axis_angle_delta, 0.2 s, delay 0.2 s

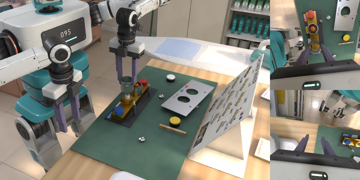R 374 -205 173, 0 0 -100, -21 98 0, 56. L 347 120 164, 0 0 -100, 98 21 0, 54. Base. Camera 944 -594 762, -50 65 -57, 79 62 0

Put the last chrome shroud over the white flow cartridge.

right position: 0.0 0.0 0.0
left position: 0.0 0.0 -2.9; rotation: 0.36 0.10 0.93 0.1; gripper: 4.4
base: 0.0 0.0 0.0
